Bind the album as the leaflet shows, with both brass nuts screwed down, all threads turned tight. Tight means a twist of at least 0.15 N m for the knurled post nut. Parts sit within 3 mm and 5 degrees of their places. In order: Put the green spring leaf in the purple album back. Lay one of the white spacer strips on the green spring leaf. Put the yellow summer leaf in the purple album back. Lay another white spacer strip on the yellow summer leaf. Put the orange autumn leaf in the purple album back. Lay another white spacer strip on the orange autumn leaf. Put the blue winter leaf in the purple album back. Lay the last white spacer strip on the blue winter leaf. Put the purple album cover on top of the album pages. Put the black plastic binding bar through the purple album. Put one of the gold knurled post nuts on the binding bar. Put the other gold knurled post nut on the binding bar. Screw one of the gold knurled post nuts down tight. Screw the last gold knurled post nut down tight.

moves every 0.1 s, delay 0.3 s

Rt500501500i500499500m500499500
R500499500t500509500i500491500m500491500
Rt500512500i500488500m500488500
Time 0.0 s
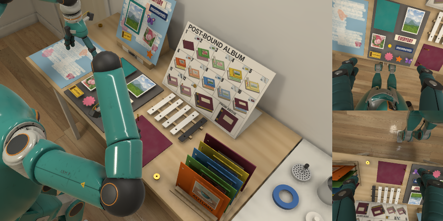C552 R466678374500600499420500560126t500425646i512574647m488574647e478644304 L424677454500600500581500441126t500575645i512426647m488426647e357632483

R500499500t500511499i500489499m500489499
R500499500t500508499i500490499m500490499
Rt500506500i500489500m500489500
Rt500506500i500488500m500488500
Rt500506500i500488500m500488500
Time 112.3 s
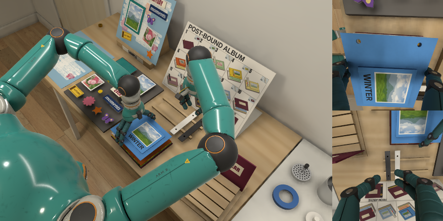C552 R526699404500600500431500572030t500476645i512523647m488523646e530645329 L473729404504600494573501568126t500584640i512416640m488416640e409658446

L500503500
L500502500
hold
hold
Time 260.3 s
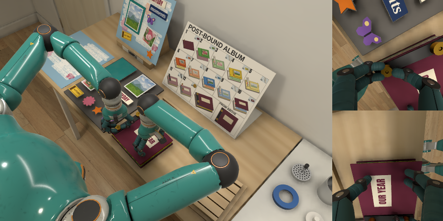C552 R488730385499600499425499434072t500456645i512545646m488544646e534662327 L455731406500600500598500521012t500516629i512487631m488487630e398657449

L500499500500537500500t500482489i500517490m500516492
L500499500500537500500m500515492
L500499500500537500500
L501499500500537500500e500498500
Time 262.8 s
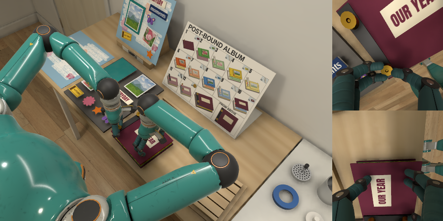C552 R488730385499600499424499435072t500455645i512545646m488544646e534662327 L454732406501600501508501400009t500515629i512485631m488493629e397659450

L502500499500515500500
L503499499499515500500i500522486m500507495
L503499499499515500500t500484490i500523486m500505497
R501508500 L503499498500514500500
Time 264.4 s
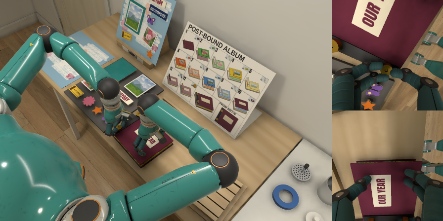C552 R489730385500600499425499434072t500455645i512545646m488544646e534662327 L454732406500600500454500411006t500513628i512483631m488497628e397659450

hold
Lt500492495i500514493m500501499
Lt500501500i500501500m500500501
Lt500502500i500499500m500498500
Lt500503500i500498500m500497500
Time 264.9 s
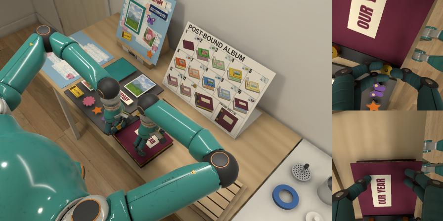C552 R489730385500600499425499434072t500455645i512545646m488544646e534662327 L454732406500600501448500415006t500513629i512483631m488496628e396659450

L503500498t500503499i500498499m500496499
Lt500507500i500494499m500487500
Lt500507500i500492499m500481500
Lt500505501m500480501
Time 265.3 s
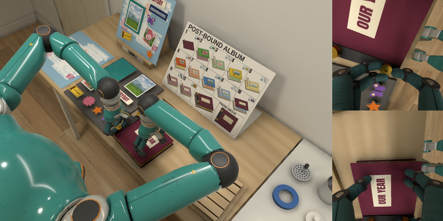C552 R489730385500600499425499434072t500455645i512545646m488544646e534662327 L454732406500600500448500415013t500517629i512480631m488494629e397659450

Li500499500m500483501
Li500504500m500495501
Lm500503501
L500500500
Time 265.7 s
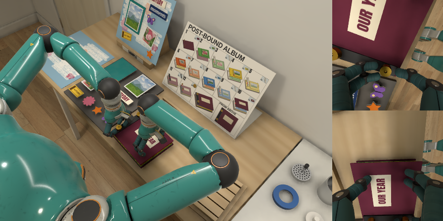C552 R489730385499600499425499434072t500455645i512545646m488544646e534662327 L455731405500600500447500415033t500523629i512473631m488474629e397659450

hold
Lm500502500
hold
hold
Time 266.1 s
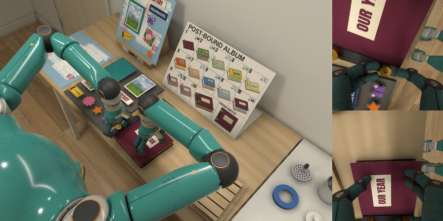C552 R489730385499600499425499434072t500455645i512545646m488544646e534662327 L455731405500600500447500415030t500523629i512477630m488476630e397659450

hold
hold
hold
L500501501
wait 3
L501500502
L502500504499500500500t500497500i500504500m500504500
Lt500496500i500505500m500505500
Li500505500
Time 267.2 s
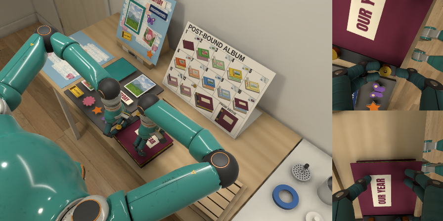C552 R489730385499600499425499434072t500455645i512545646m488544646e534662327 L455731405500600500447500415029t500523629i512478630m488477630e397659450

Lt500497500i500505500m500505500
L500501501t500497500i500505500m500505500
Lt500497500i500505500m500505500
Lt500502500i500499500m500505500
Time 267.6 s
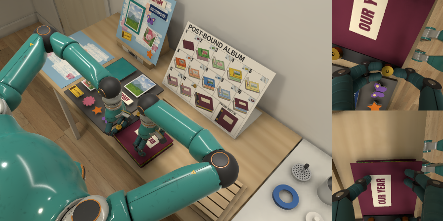C552 R489730385499600499425499434072t500455645i512545646m488544646e534662327 L455731406500600500447500415020t500519630i512483630m488482630e397659450

Li500499500m500505501
Lm500505500
Lt500496499i500503499m500502499
Lt500488495i500509496m500506496
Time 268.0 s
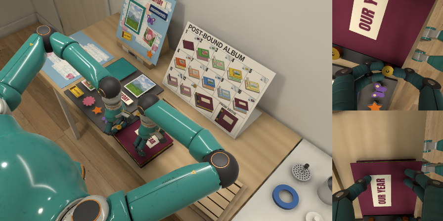C552 R489730385499600499425499434072t500455645i512545646m488544646e534662327 L455731406500600500447500415017t500520630i512484631m488488631e396659450

Lt500482490i500514492m500511492
Lt500486491i500512493
Lt500488492m500508495
L502499500500501500500t500487492i500514493m500508495
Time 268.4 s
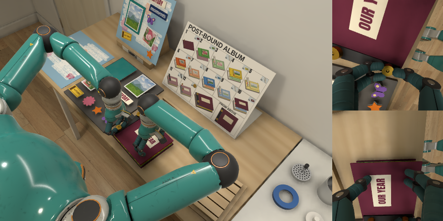C552 R489730385499600499425499434072t500455645i512545646m488544646e534662327 L455732406500600500447500415011t500516629i512485630m488491629e396659450

L502499500500508500500t500485490i500516491m500509494
L502499500500515500500t500484490m500510494
L501499500500518500500t500482488i500519490m500512493
L501499500500519500500t500482489
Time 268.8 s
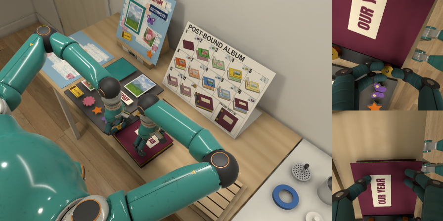C552 R489730385499600499425499434072t500455645i512545646m488544646e534662327 L455732406500600500444500417009t500515628i512485630m488492629e396659450

L501499500500518500500
L501499500500517500500
L501499500500517500500
L501499500500516500500e500497500
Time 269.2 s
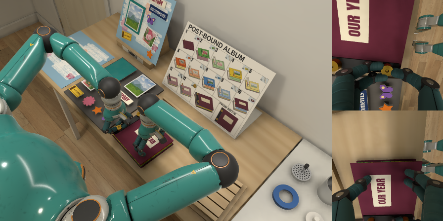C552 R489730385499600499425499434072t500455645i512545646m488544646e534662327 L455732406500600500424500435008t500515629i512485630m488494629e396660450

L501499499500511500500i500520489m500510494
hold
hold
hold
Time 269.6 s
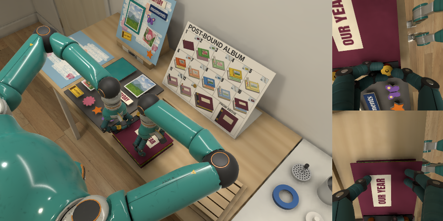C552 R489730385499600499425499434072t500455645i512545646m488544646e534662327 L455732407500600500412500452008t500514629i512484631m488494629e396659450

L501499499500506501500
L501499500500512501500
L501499499500514500500
L501499499500514500500
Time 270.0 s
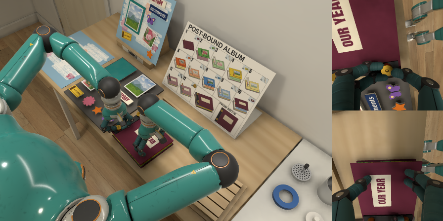C552 R489730385500600499425499434072t500455645i512545646m488544646e534662327 L455732407500600500410500455008t500514629i512484631m488494629e396659450

L501499499500514500500
L501499499500513500500i500521488m500508494
L500499499500512500500
L500499499500511501500
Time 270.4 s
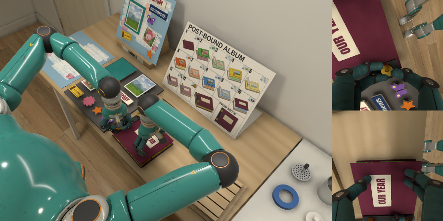C552 R489730385500600499425499434072t500455645i512545646m488544646e534662327 L455732407500600500403500474008t500514629i512484631m488495629e396660450

L501499499500508501500
hold
hold
L500499499t500487491i500517491m500506496
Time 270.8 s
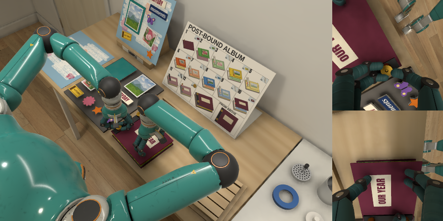C552 R489730385499600499425499434072t500455645i512545646m488544646e534662327 L455732407500600500401500488008t500514629i512484631m488495629e396660450

Lt500495498i500506498m500502499
Lt500501500i500500501m500499500
Lt500502500i500499500m500498500
Lt500503499i500498499m500497499
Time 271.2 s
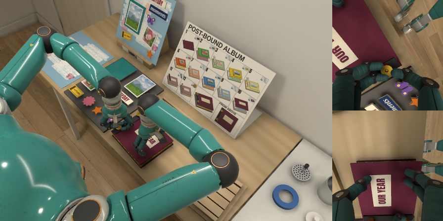C552 R489730385499600499425499434072t500455645i512545646m488544646e534662327 L455732407500600500401500489009t500515629i512483631m488495630e396660450

Lt500504499i500497499m500496499
Lt500511501i500490499m500483500
Lt500508501i500489499m500479500
Li500494499m500479500
Lt500501500i500501500m500493501
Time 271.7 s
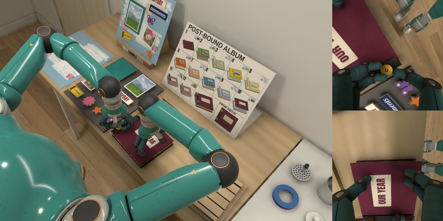C552 R489730385500600499425499434072t500455645i512545646m488544646e534662327 L455731407500600500401500489017t500519629i512480631m488491629e396660450

Li500504500m500501501
R500505499 L501497501
R500501499 L501493501
R501492499 L500486501
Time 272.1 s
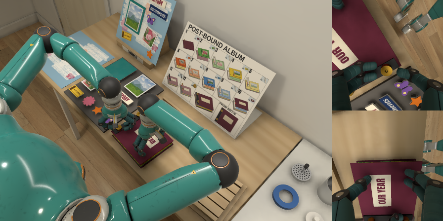C552 R489730385499600499425499434072t500455645i512545646m488544646e534662327 L455731406500600500401500490037t500526630i512473630m488472630e396660450

R501483499t500499500i500501500m500501500 L499480501t500505500i500495500m500496500e495485500
R503473497 L496473503t500510504i500487508m500487508
R506467493t500499500 L494468507t500512508i500488508m500489508
R510463489 L491463512i500491506m500492506
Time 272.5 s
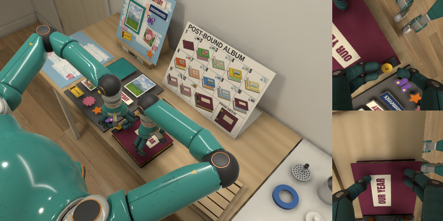C552 R489727385500600500425500434073t500455645i512545647m488545646e534660327 L455727407500600500401500489034t500526630i512475630m488475631e395656450

R513462486 L487462515i500497502m500497502
R513464485e503480480 L486464515
R512469486 L488469514
R509478490499500500500 L492477511
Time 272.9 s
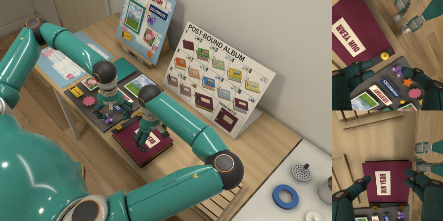C552 R492712382500600500425500434074t500454645i512545646m488545646e536652319 L452712411500600500401500489059t500538637i512463638m488463638e387648450

R506488494 L495488506
R503494498 L498494503
hold
hold
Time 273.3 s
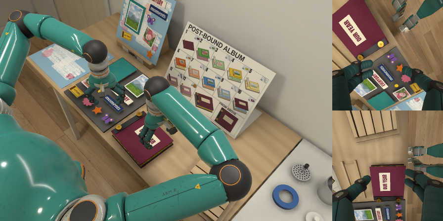C552 R497700376500600500425500434074t500454645i512545646m488545646e536647313 L447700416500600500401500489060t500539638i512462639m488462639e381644450

hold
hold
hold
hold
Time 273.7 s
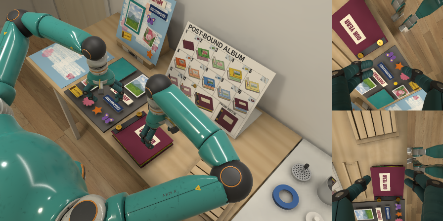C552 R497699376500600500425500434074t500454645i512545646m488545646e536647313 L447699416500600500401500489060t500539638i512462639m488462639e381644450

hold
hold
hold
hold
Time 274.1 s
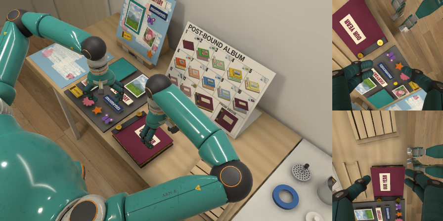C552 R497699376500600500425500434074t500454645i512545646m488545646e536647313 L447699416500600500401500489060t500539638i512462639m488462639e381644450

hold
hold
hold
hold
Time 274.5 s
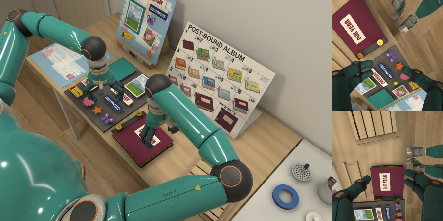C552 R497699376500600500425500434074t500454645i512545646m488545646e536647313 L447699416500600500401500489060t500539638i512462639m488462639e381644450

done
